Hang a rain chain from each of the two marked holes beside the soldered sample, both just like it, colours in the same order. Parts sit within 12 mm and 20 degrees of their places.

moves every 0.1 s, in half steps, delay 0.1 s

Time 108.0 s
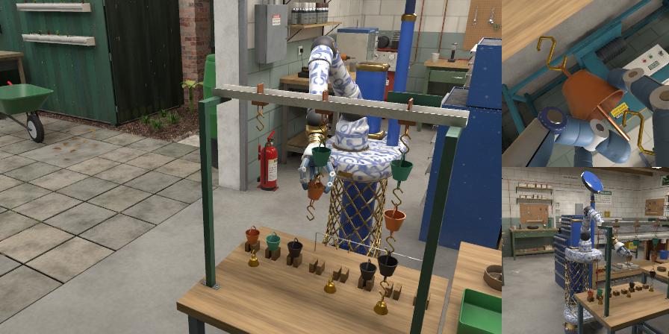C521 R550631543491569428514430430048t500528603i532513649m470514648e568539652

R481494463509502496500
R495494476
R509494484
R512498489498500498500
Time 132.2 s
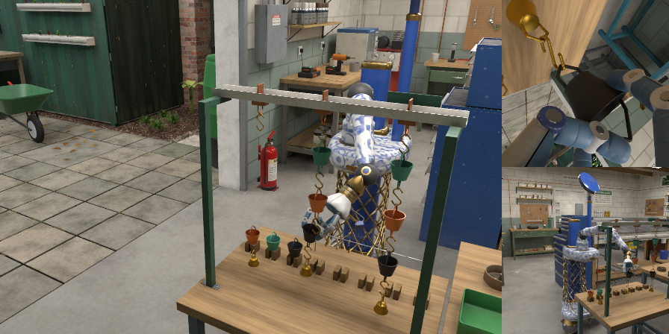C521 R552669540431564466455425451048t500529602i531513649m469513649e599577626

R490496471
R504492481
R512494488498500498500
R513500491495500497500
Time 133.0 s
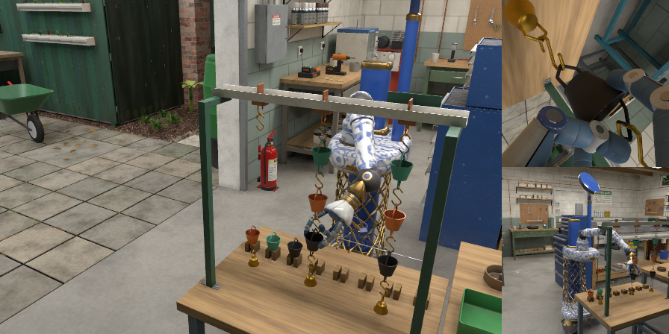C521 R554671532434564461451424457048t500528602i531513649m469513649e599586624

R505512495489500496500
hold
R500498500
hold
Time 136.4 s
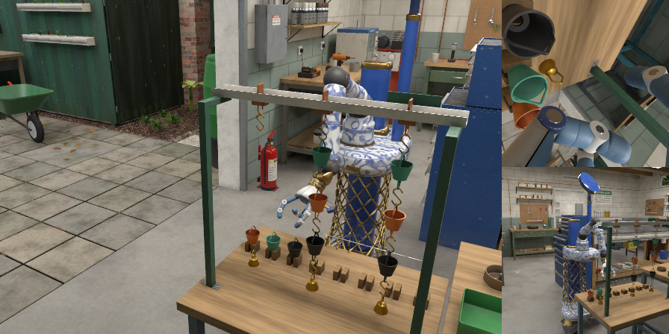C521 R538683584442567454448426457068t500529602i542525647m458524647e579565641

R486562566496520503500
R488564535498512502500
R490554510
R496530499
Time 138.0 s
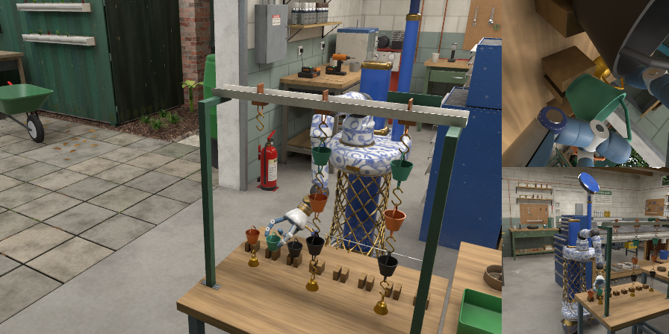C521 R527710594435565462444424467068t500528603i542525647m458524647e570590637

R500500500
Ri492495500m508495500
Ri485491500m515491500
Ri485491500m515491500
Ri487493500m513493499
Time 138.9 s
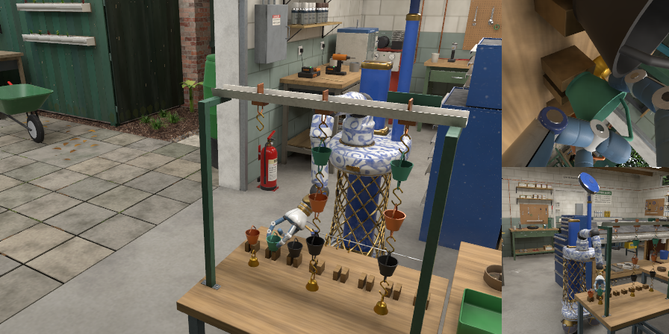C521 R526710594434565462444424467050t500528602i531515648m468516648e570590637

Ri486497497
hold
hold
R502470500e496474509
R504440501500496500500
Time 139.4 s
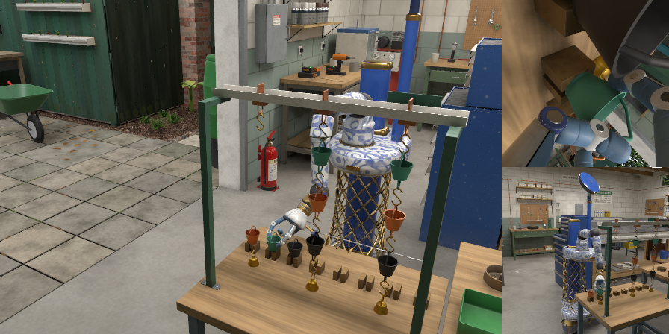C521 R527710594435565462444424467049t500528603i531514649m468515649e570590637

R515428503500486500500
R529436504498476500500
R538450507498468502500
R540462508496464503500
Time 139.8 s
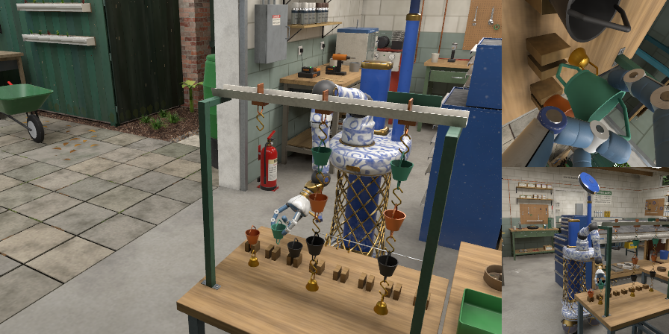C521 R531695594440565453449424461048t500529602i531514649m468513648e570577641

R542466508496464503500
R542468508496464503500
R542470508496464503500
R542472508496462503500
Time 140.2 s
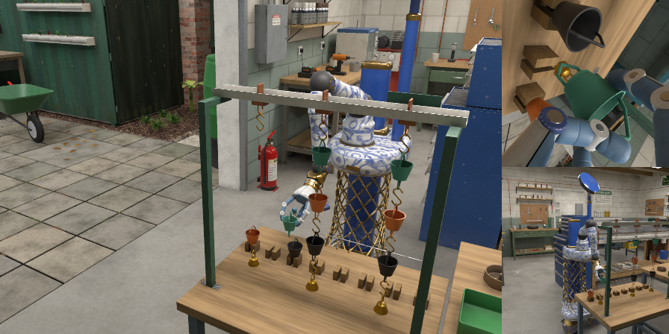C521 R541688596453562438463422450048t500528602i531514649m468512648e568570647

R542474508497462505500
R545478510497462505500
R545484510497464505500
R547488511497464505500
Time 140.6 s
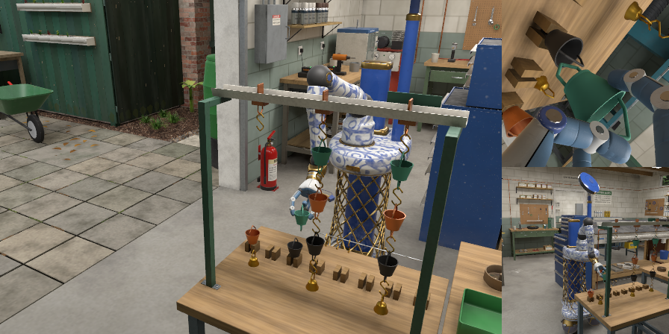C521 R551683597470560426480420444048t500529602i531514649m468512648e565565652

R549492513497464505500
R550496515499462506500
R549498513499462506500
R549498513497464507500
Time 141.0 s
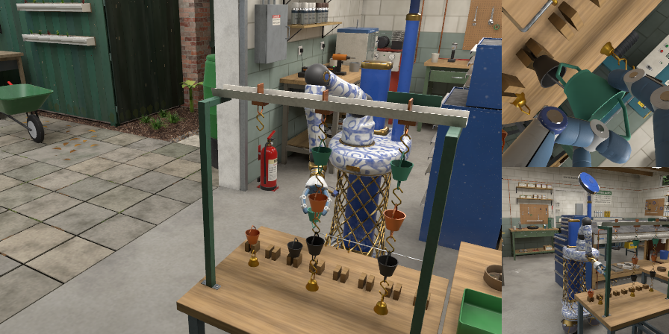C521 R562681600488558419500419442048t500528602i531514649m468512648e564564655

R549500513497464507500
R549500513497464507500
R549498513497464507500
R549498513499464504500
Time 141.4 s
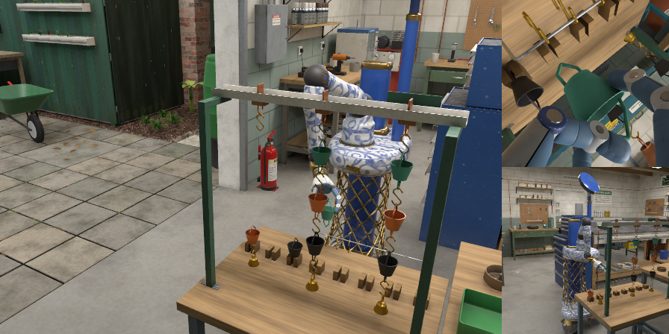C521 R574681603507556418519418446048t500528602i531514649m468512648e563565655

R549498513499464506500
R549502511497464507500
R542526508499470504500
R532552506499476504500
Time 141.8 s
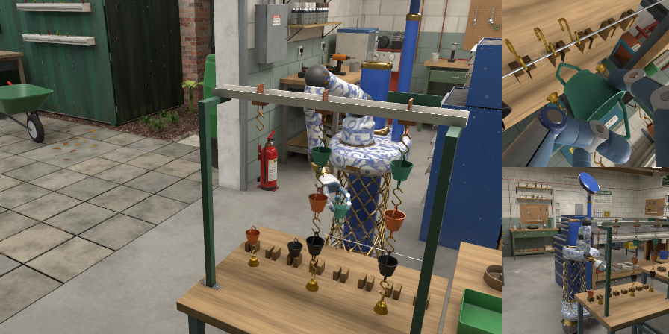C521 R585682605526556421536419454048t500529602i531514649m468512648e563565655

R517556503498486502500
R506548501
R500528500
hold
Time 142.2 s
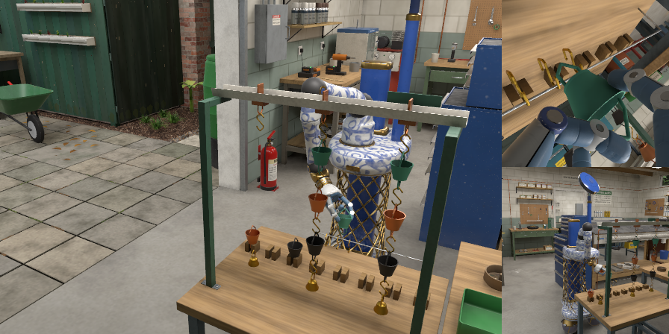C521 R589693606532556423541419458048t500528603i531514649m468512648e561576651

hold
hold
R489504488499490506500
R479510478498480511500
R479510474498486509500
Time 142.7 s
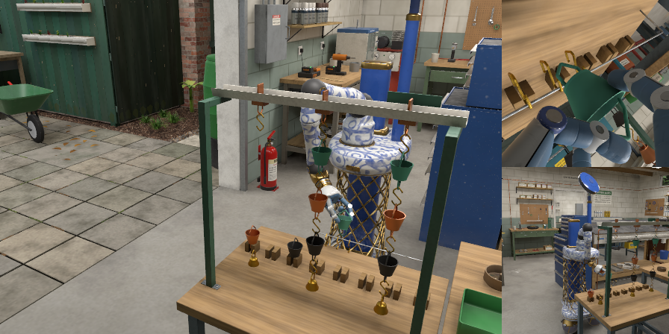C521 R588694605533556424544420459048t500529602i531514649m468512648e561578650

R485506476
R490500480500500500500
R491496483
R494486491
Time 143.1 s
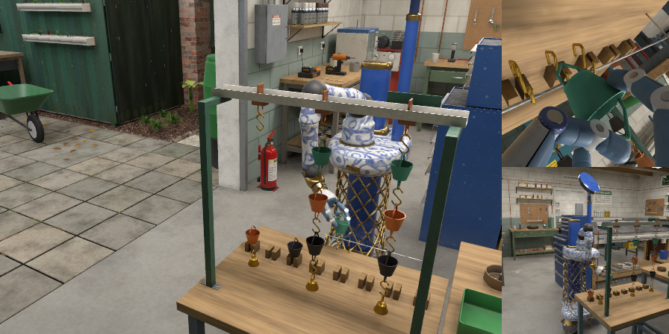C521 R584695600536557426549421463048t500528602i531514649m468512648e561579649

R497476496
R500472498
R497470496
R494472491
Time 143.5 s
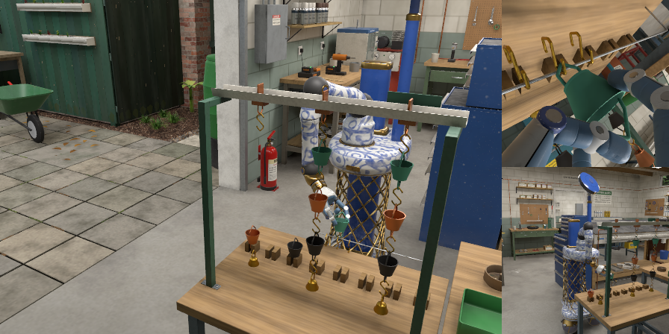C521 R583691598535557426549421463048t500528602i531514649m468512648e562574650

R491474483
R488472480
R488464480
R486442482500502500500
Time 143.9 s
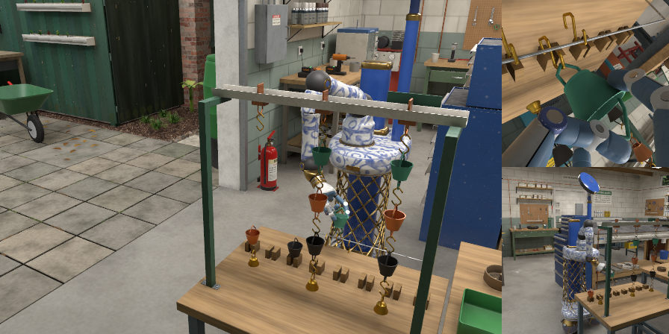C521 R582685595536557426549421463048t500528602i531514649m468512648e564569651

R482426483498508498500
R477430486497520496500
R469446488497532494500
R465458488495536493500
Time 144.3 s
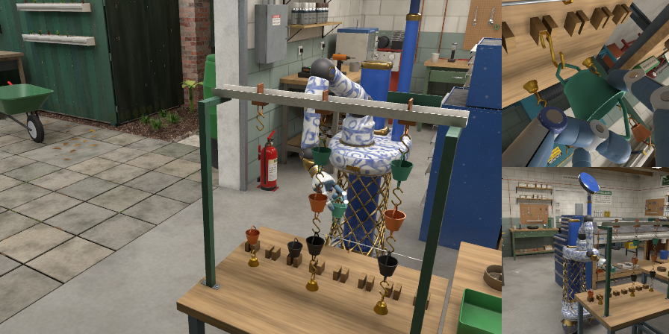C521 R578672592531556423545420460048t500528603i531514649m468512648e569558655

R465462488495538493500
R465462488495538493500
R465462488495538493500
R465464488497536493500
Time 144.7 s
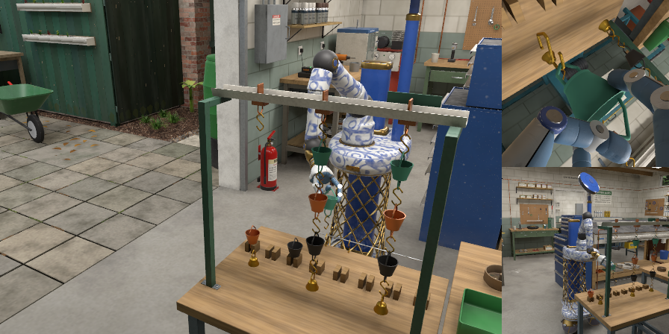C521 R570663589511552415528417452048t500529602i531514649m468512648e572551659

R465464486497536494500
R467462488495538495500
R465462488495538493500
R463458487495538493500
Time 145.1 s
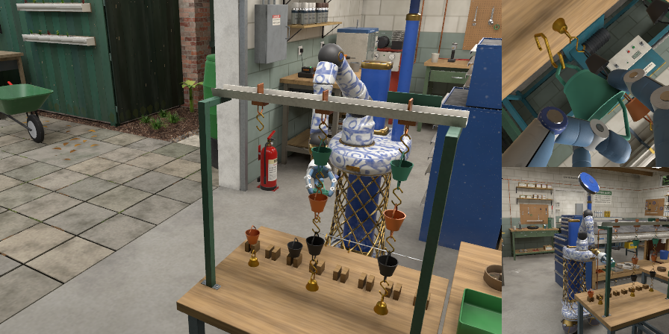C521 R561655586490550414510414449048t500528603i531514649m468512648e577545660

R460452485495538495500
R458446484495538495500
R451438481493536495500
R447426480491536498500
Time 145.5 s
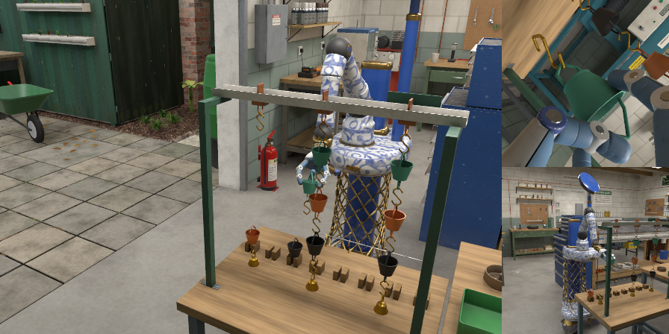C521 R552645583468548418492412452048t500529602i531514649m468512648e585539662

R443418479490536500500
R442412477490534500500
R443410479490530500500
R443408479488526502500
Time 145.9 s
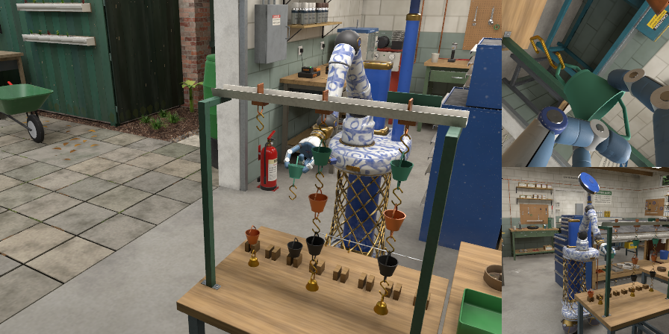C521 R539628579449543426479410463048t500528602i531514649m468512648e593533665

R443408479489524504500
R443408479489524504500
R443408479489524504500
R445410478489524504500
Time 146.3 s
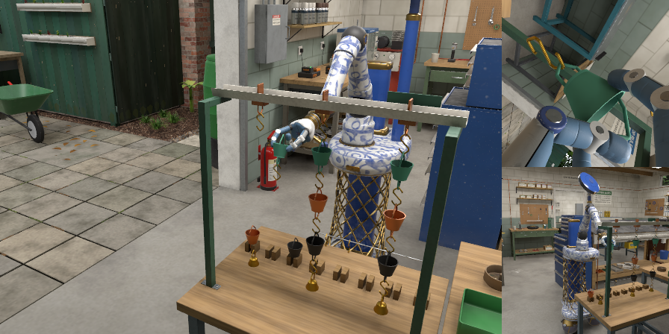C521 R527608574435536433474407475048t500528602i531514649m468512648e599530667

R447414480491522504500
R458430484493518503500
R471450487494514501500
R484474493496508501500
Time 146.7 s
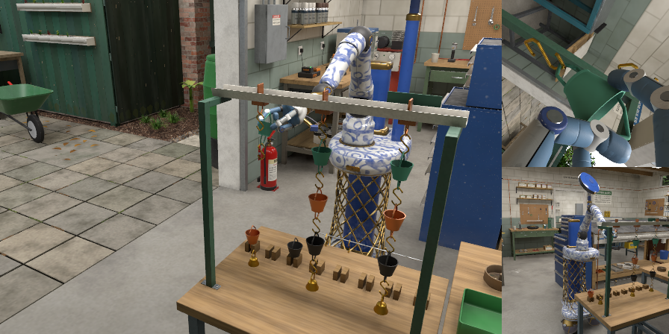C521 R515590570425531442473405485048t500528602i531514649m469512648e604531664

hold
R498498502
hold
hold
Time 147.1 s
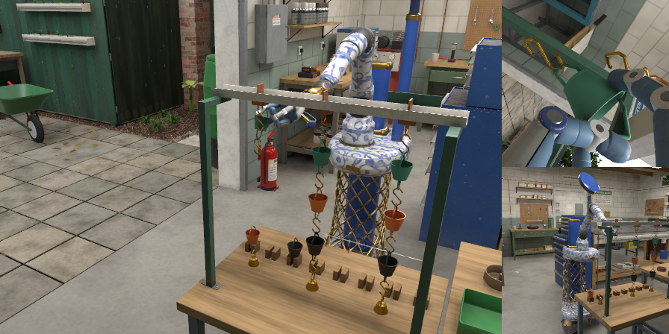C521 R513587569423530444472405488048t500528603i531514649m469512648e604531663

hold
R494508499510502498500
R489516496522502496500
R490520490529502494500e507516472
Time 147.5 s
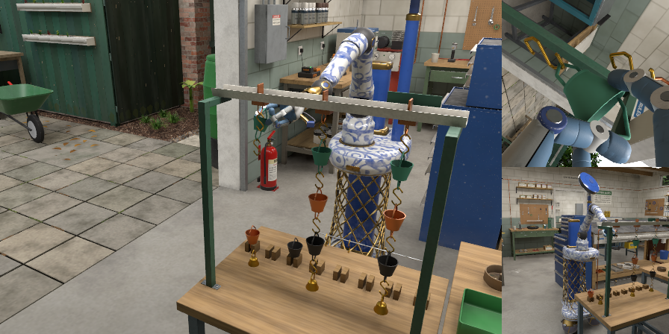C521 R512588570423533446471406483048t500529602i531514649m469512648e605532662

R489520488531502492500
R485522487533502492500
R480522483533500490500
R478516470527500491500
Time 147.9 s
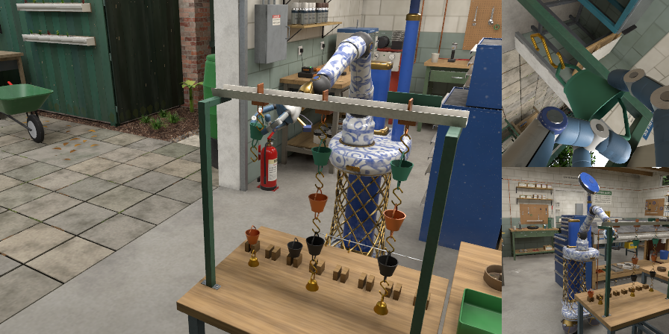C521 R509593567424549457466414462048t500528602i531514649m469512648e602535657

R474504460517500493500
R485498464
R502494479502498498500
R512494488500498498500
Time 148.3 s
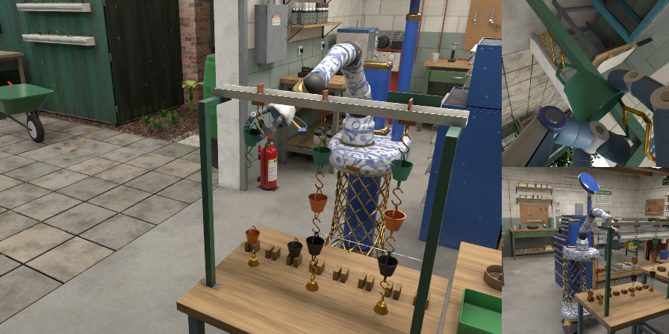C521 R506595560427557463461421453048t500529602i531514649m469512648e591543653

R513498491497498496500
R513508491494498491500
R515514493491498485500
R513518493489496484500
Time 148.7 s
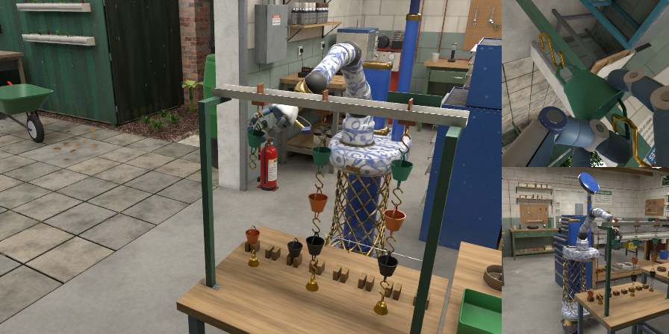C521 R509595558430560460458421455048t500528602i531514649m469512648e591543652

R511520494489496484500
R506512497494498489500
hold
hold
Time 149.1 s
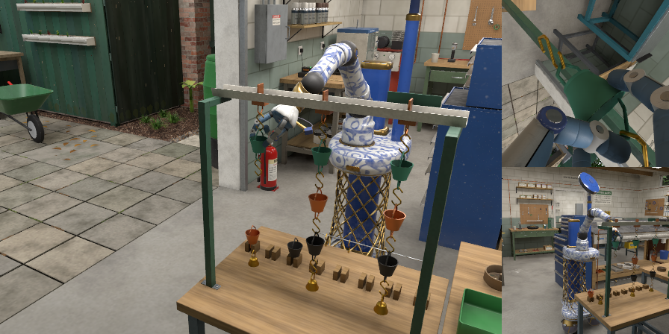C521 R511599556437564456451423458048t500528602i531514649m469512648e588543654

hold
Ri505503500m495503500
Ri517510500m483510500
Ri518510500m482510500
